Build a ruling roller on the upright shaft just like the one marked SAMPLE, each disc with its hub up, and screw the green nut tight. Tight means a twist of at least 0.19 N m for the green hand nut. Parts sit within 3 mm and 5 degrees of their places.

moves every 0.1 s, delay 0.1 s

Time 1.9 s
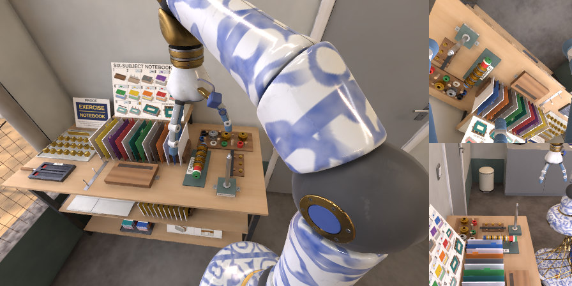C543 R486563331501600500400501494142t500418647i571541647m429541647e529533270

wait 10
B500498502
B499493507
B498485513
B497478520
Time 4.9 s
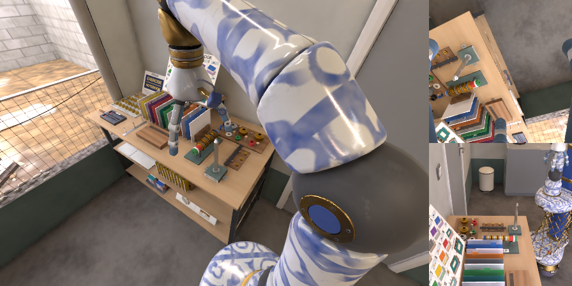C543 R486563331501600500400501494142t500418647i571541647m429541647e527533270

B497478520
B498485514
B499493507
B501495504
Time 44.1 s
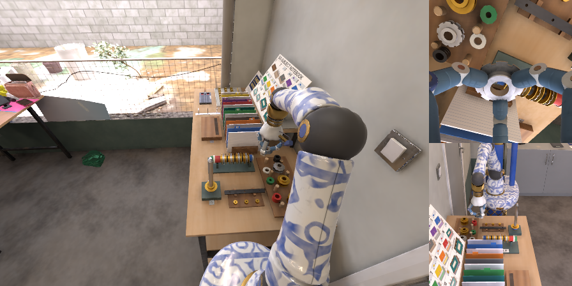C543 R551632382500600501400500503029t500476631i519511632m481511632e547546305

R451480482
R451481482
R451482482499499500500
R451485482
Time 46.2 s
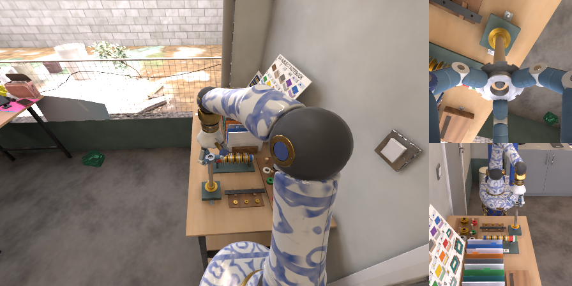C543 R494624361500600500400500502029t500476632i520510632m481511632e529538291

R500505500
R500506500
R500505500
R500505500
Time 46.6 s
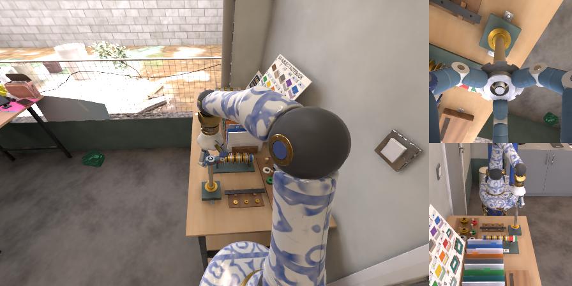C543 R493626361500600500400500502029t500476632i520510632m481511632e529539292

R501506499
R501506500
R502504502
R503504503
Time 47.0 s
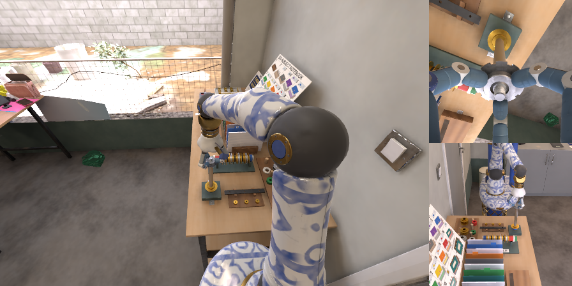C543 R494628361500600500400500502029t500476631i520510632m481511632e529539292

R503502503i488493493m510493494
hold
hold
R504500504t500504498i493496496m506496497
R505501507t500501500i499499500m501500500
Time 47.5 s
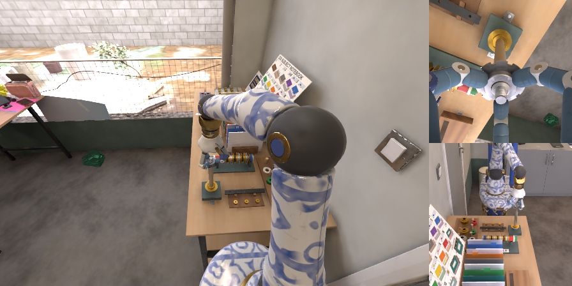C543 R494629362500600500400500502030t500476631i520511632m481511632e529539293

R507503507t500499500i500499500m499500500
R507505506t500497500i499499499m498501500
R507506504t500496500i497498498m497501500
R507507502500500501500t500496500i496498498m497502500
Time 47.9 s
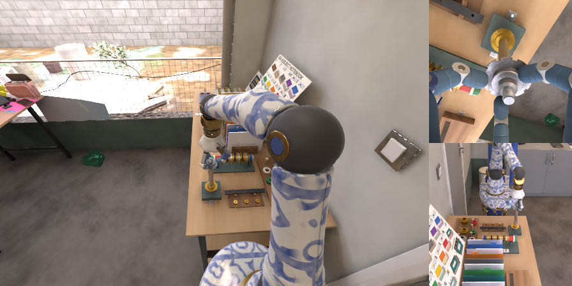C543 R495630363500600500400500502036t500476631i528514634m481512632e529540294

R506508501500500506500t500496501i496500498m494503501
R505509501501500511500i495500497
R504512501501500516500t500498501i494501497
R503515501501500518500
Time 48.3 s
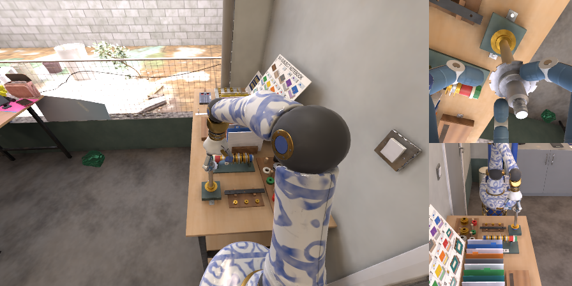C543 R497634363492600500400492502044t500471632i530514634m476515632e531539294

R502517502501501520500i493500497m499500500
R501518502501501520500
R501520502501500520500i492499498
R500524503501500518500i492499498
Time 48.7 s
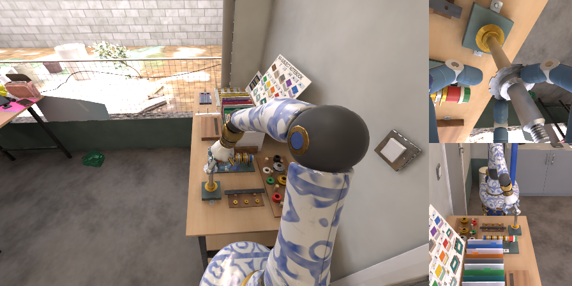C543 R497641363466594500406466502045t500470632i529516632m475515633e538540295

R500532503501501512500i492499498
R501540503i491498498
R501545502
R501544502i490498497
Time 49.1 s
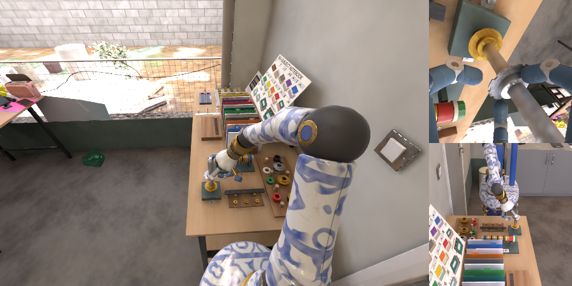C543 R496653363451587500413451501046t500470632i529516633m474515633e546545304

R500535502i489498497
R500525502i489497497
R501513503
R501505503
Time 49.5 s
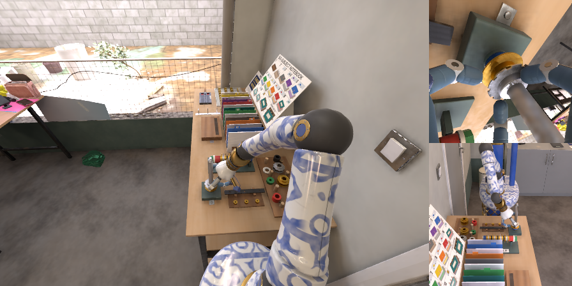C543 R496668362450587500413450501045t500470632i528516633m474515633e549552313

Ri489497496
hold
R501500503
R504498500
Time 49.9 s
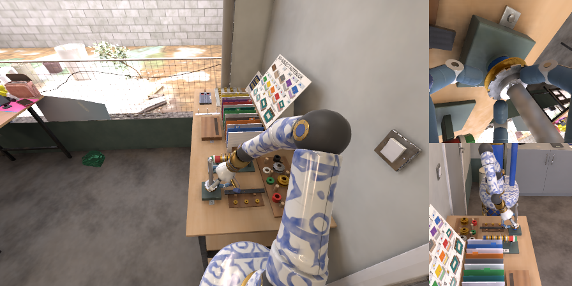C543 R496669362450587501413450501045t500470632i527516633m474515633e550553313

R509495496i489496495
R521486496i489496495
R533478498
R543475496500500498500i503501501
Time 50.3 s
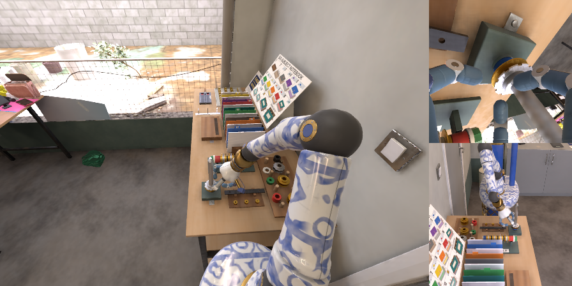C543 R502665361450587501413450502038t500470632i518513629m474515633e551551310

R549478494500500495500i508502503
R552484491499500491500i509502504
R553489490499500490500
R555493490499500489500
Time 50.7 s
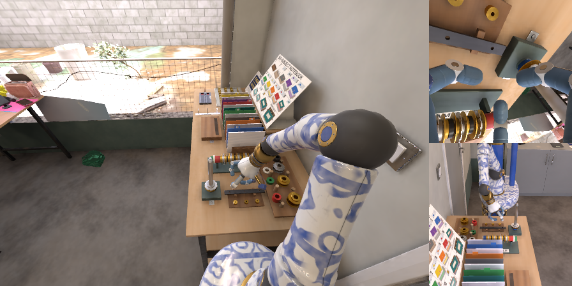C543 R523657358458591502409458502042t500470632i524514632m474515633e553544299

R555495490499500489500
R555497490499500488500
R555499489499500488500
R556501489499500488500
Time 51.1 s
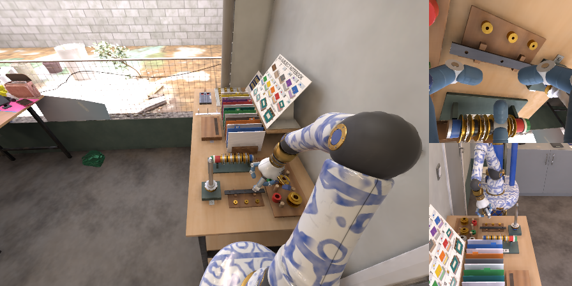C543 R546655354472596501404472503043t500470632i526515633m474515633e553541293

R556502490499500488500
R556502490499500488500
R555503490499500488500
R552508490499500488500
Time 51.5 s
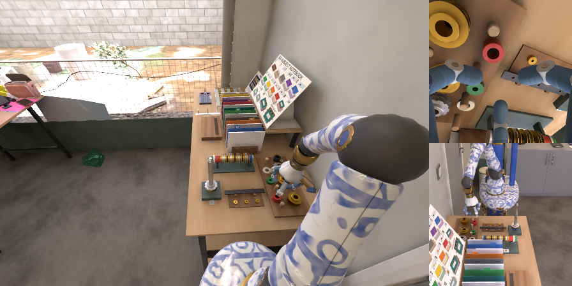C543 R569656350487599501401487503043t500470632i526515633m474515633e555541291

R547515491499500489500
R532521494500500493500
R516523498500500496500
R505515500
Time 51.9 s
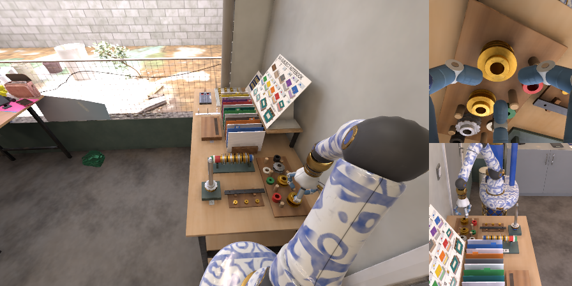C543 R586663347498600500400498503043t500470632i526515633m474515633e560543293

R500506500
hold
R500500500
R500501501
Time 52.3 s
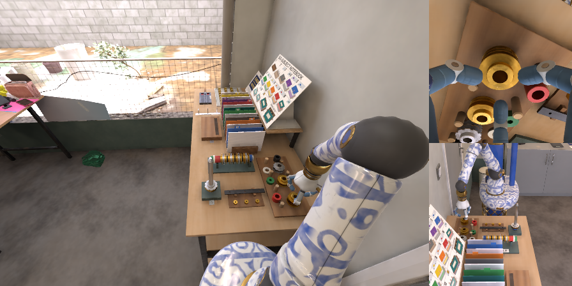C543 R587665347500600500400500503043t500470632i526515633m474515633e561545296

R500507501
R499514501
R499517500
R500515500
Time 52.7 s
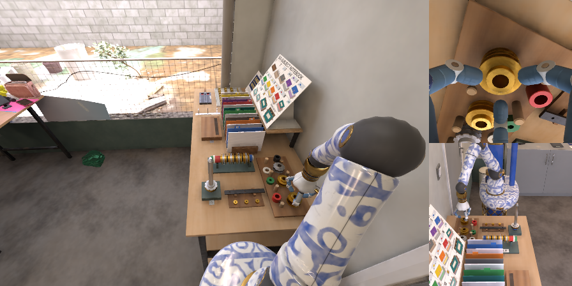C543 R586669347500600500400500503043t500470632i526515633m474515633e562546297

R500509499
R500503500
Rt500498501i499500500m501499500
Rt500501500i496498498m504497498
Rt500504499i492496497m508495497
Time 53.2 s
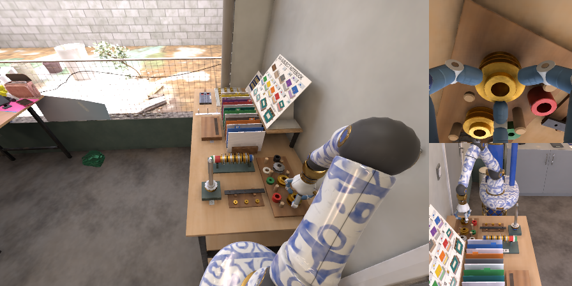C543 R586672347500600500400500503043t500470632i526514632m475515632e563548299

Rt500509496i487493494m513493494
Rt500509497i489494495m511494495
Ri491496496m509496496
hold
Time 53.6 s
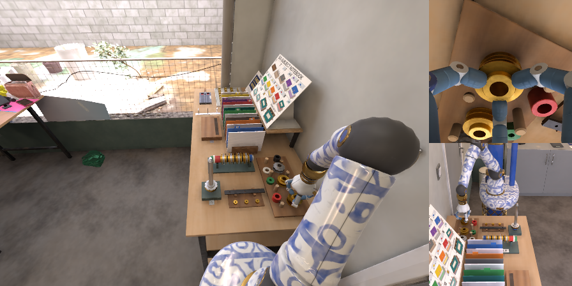C543 R586673347500600500400500503030t500475630i520510630m480510630e563548299

Ri491496496m509496496
Rm510496495
R500500500i490495495
R500499500t500505498
R500492500i489495495m511495495
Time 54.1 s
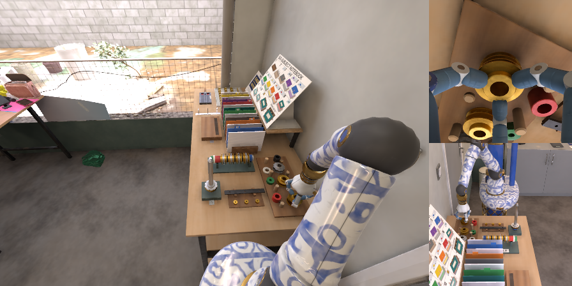C543 R586673347500600500400500503030t500476631i520511630m480511631e563548299

R500483500i489495494
R498469500m511495494
R495457501
R488451502
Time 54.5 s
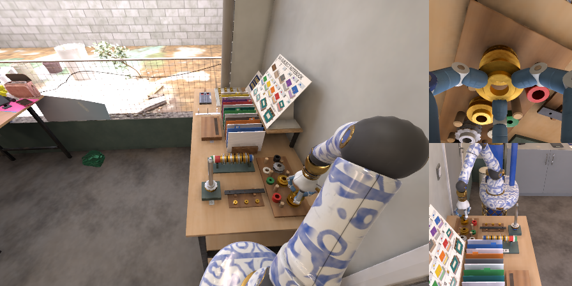C543 R586663347500600500400500503030t500476631i520510631m480510631e561545296

R481451503
R471455505
R463460506
R457468507
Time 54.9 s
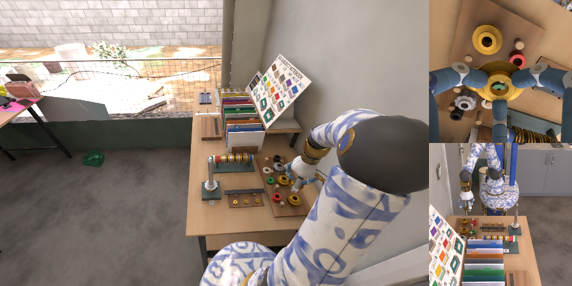C543 R577644349500600500400500503030t500476631i520510631m480510631e551538286

R453474507499499501500
R450478508
R449480508
R449481508
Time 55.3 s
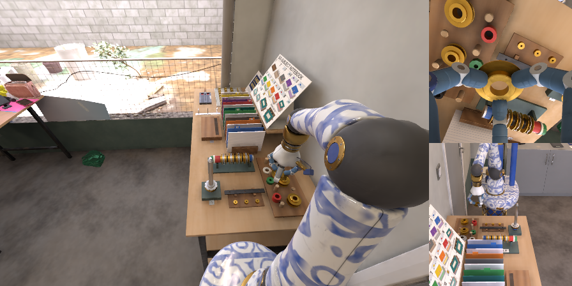C543 R557633351500600500400500503030t500476631i520510631m480510631e543535280

R449481508
R449480508
R450481508i488496493m512496493
R449484508
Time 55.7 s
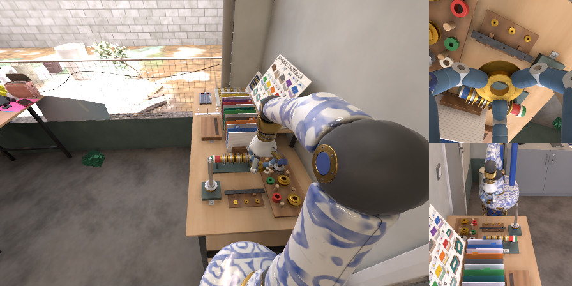C543 R536625354501600500400501503030t500476631i520510631m480510631e538534278

R448487508500499501500
R447490508
R447494508
R448499508
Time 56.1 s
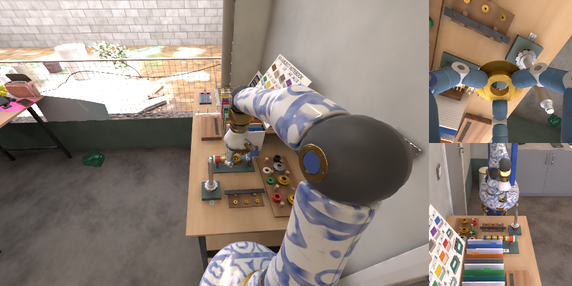C543 R514620358500600500400500502030t500476631i520511631m480511631e535535281

R452502507
R461504506
R473504504
R487502502
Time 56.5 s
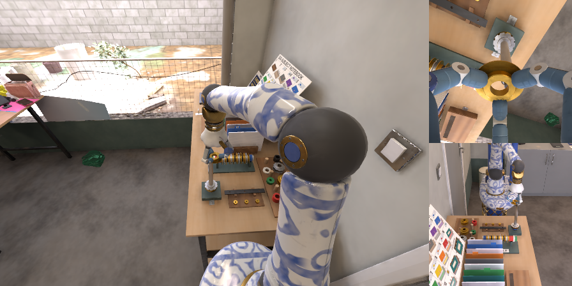C543 R496621360500600500400500502030t500476631i520511631m480511631e532538289

R496500500
hold
hold
R500500500
R500502501
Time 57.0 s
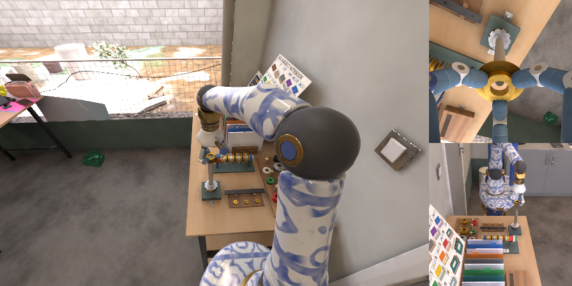C543 R494622361500600500400500502030t500476631i520511631m480511631e531538291

R499504502
R499505501
R500505500
R500505500
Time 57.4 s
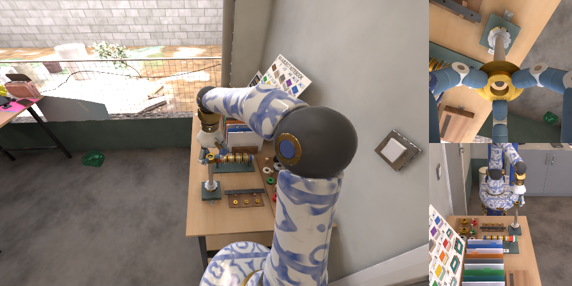C543 R493623361500600500400500502030t500476631i520511631m480511631e531539292

R500506500
R500506500
R501505500t500505498i487497493m512496493
R501505500
